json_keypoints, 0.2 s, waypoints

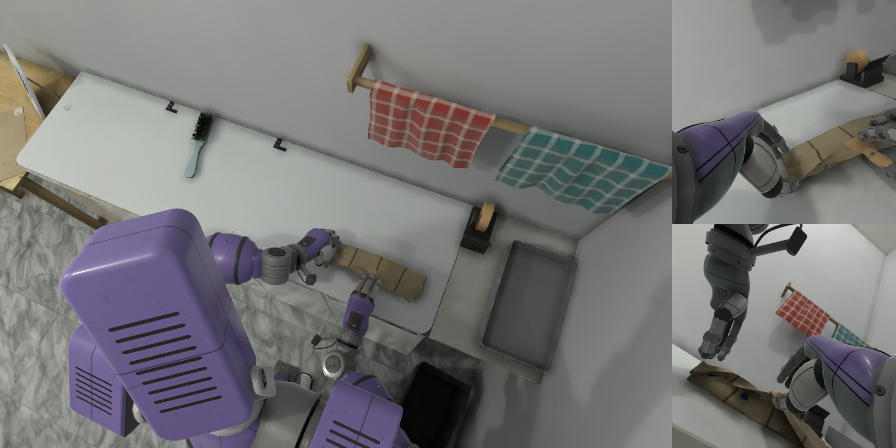R 384 -78 858, 88 -1 -48, 48 -1 88, 16, tips 15 32 124, 21 62 125, 4 62 125, -13 63 122. L 420 39 851, 6 -30 -95, -100 1 -7, 36, tips 15 -21 124, 21 -72 125, 4 -72 125, -13 -73 122. Base. Camera 144 -190 1965, 30 21 -93, 39 -92 -8
{"right": {"points": [279.2, -77.9, 915.5, 375.7, -78.4, 841.9, 392.9, -78.6, 873.1], "thumb": [15.1, 31.7, 124.5], "index": [20.7, 62.2, 125.5], "middle": [4.3, 62.4, 125.4], "ring": [-12.8, 63.0, 121.9]}, "left": {"points": [412.7, 75.9, 964.8, 392.3, 39.7, 848.8, 448.2, 39.3, 852.6], "thumb": [15.0, -21.3, 124.1], "index": [20.9, -72.4, 125.0], "middle": [4.0, -72.4, 125.3], "ring": [-12.8, -73.2, 121.6]}, "base": [0.0, 0.0, 0.000]}

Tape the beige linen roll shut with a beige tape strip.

{"right": {"points": [280.7, -78.6, 915.1, 377.3, -79.0, 841.6, 394.7, -79.3, 873.4], "thumb": [15.5, 31.9, 124.4], "index": [21.1, 62.9, 125.2], "middle": [4.1, 62.6, 125.0], "ring": [-12.8, 63.1, 121.8]}, "left": {"points": [391.8, 53.5, 953.1, 384.2, 26.0, 833.2, 439.5, 25.4, 843.0], "thumb": [15.1, -21.8, 124.1], "index": [20.9, -71.7, 125.0], "middle": [4.0, -72.0, 125.0], "ring": [-12.8, -72.5, 121.5]}}
